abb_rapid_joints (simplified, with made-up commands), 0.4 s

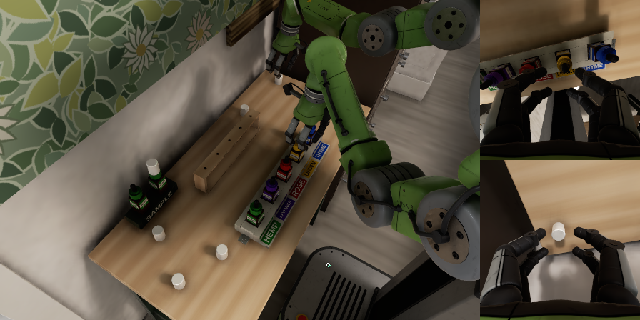R joints 22 31 13 45 151 101 47, 601 -399 65, 9 -1 -100, 17 98 1, 43, tips 18 -29 146, 18 30 146, -18 29 146, -18 -29 147. L joints -44 -11 44 75 126 139 -113, 364 -78 128, 0 0 -100, -23 -97 0, 42, tips 19 30 147, 18 -28 147, -18 -21 145, -18 20 145. Torso joints 836. Base. Camera 208 511 763, 32 -53 -78, -84 -54 2
T_ROB_R: MoveAbsJ [21.8,30.9,12.6,45.3,150.6,100.6,47.0], v10, fine, tool0;
T_ROB_R: g_MoveTo 42.5;
T_ROB_R: Set_thumb [18.3,-29.0,146.5];
T_ROB_R: Set_index [18.4,29.5,146.4];
T_ROB_R: Set_middle [-18.4,29.0,146.3];
T_ROB_R: Set_ring [-18.4,-29.0,146.5];
T_ROB_L: MoveAbsJ [-44.3,-10.8,44.2,75.4,126.4,139.5,-112.6], v10, fine, tool0;
T_ROB_L: g_MoveTo 42.5;
T_ROB_L: Set_thumb [19.1,30.1,146.7];
T_ROB_L: Set_index [18.4,-28.4,147.2];
T_ROB_L: Set_middle [-18.4,-20.7,145.4];
T_ROB_L: Set_ring [-18.4,20.0,145.2];
Set_torso [835.9];
Set_base [0.0,0.0,0.0];

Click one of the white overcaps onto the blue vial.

T_ROB_R: MoveAbsJ [21.7,37.8,6.1,40.6,154.1,92.9,49.7], v80, fine, tool0;
T_ROB_R: g_MoveTo 42.4;
T_ROB_R: Set_thumb [18.2,-29.7,146.4];
T_ROB_R: Set_index [18.4,29.6,146.3];
T_ROB_R: Set_middle [-18.4,28.4,145.9];
T_ROB_R: Set_ring [-18.4,-29.1,146.5];
T_ROB_L: MoveAbsJ [-32.4,-26.2,63.4,77.9,114.8,153.7,-135.5], v300, fine, tool0;
T_ROB_L: g_MoveTo 42.3;
T_ROB_L: Set_thumb [18.4,29.3,146.7];
T_ROB_L: Set_index [18.4,-28.9,147.1];
T_ROB_L: Set_middle [-18.4,-28.7,146.4];
T_ROB_L: Set_ring [-18.4,28.4,146.8];
Set_torso [838.7];
